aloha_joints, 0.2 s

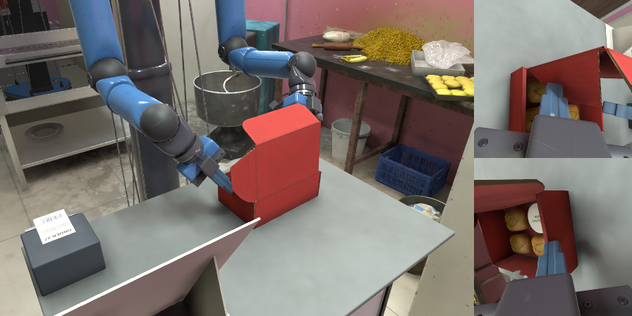R joints 2 8 87 36 -84 0, 532 -102 114, 21 58 -79, 3 -81 -59, 0. L joints -1 -1 102 31 -63 -2, 557 106 163, 58 -47 -66, -15 -86 49, 0. Torso joints 845. Base. Camera 1125 -507 604, -70 51 -50, 59 81 0
[-0.015, -0.020, 1.783, 0.545, -1.101, -0.042, 0.00, 0.039, 0.143, 1.525, 0.631, -1.466, -0.006, 0.00, 0.845, 0.000, 0.000, 0.000]

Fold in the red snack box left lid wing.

[-0.155, -0.029, 1.752, 0.337, -0.870, 0.075, 0.00, 0.033, 0.146, 1.506, 0.617, -1.456, -0.008, 0.00, 0.845, 0.000, 0.000, 0.000]
